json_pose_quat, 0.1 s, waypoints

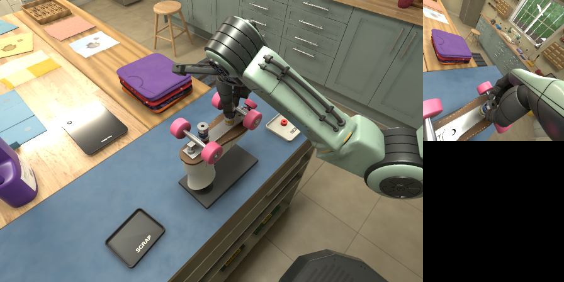R 605 131 264, 0 0 -100, 58 -82 0, 22, tips 19 35 149, 31 76 150, 8 75 150, -13 48 79. Camera 269 484 704, 49 -42 -76, -68 -74 -3
{"arm": {"position": [0.605, 0.131, 0.264], "rotation": [0.001, -0.953, -0.303, -0.001], "gripper": 0.022, "thumb": [0.019, 0.035, 0.149], "index": [0.031, 0.076, 0.150], "middle": [0.008, 0.075, 0.150], "ring": [-0.013, 0.048, 0.079]}}

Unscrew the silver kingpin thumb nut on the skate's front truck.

{"arm": {"rotation": [0.001, -0.926, -0.376, -0.001], "gripper": 0.000, "thumb": [0.022, 0.060, 0.141], "index": [0.029, 0.066, 0.147], "middle": [0.007, 0.065, 0.145], "ring": [-0.013, 0.048, 0.076]}}
